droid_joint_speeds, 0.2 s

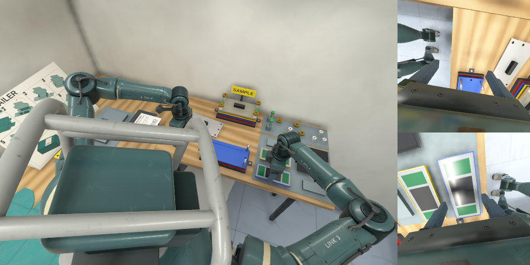R joints 91 44 -103 88 -89 79 -53, 509 -244 894, -1 -1 -100, -99 -13 1, 80. L joints 113 38 -113 104 -75 77 -29, 451 156 989, 1 0 -100, 100 0 1, 110. Torso joints 391. Base. Camera -7 -118 1654, 58 25 -77, 42 -91 2

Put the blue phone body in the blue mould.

[0.01, 0.00, 0.00, 0.00, 0.01, 0.01, 0.00, 0.27, 0.21, 0.73, -0.17, 0.40, -0.09, 0.10, -0.42, 0.00, -0.005, 0.000, 0.000, 0.00]
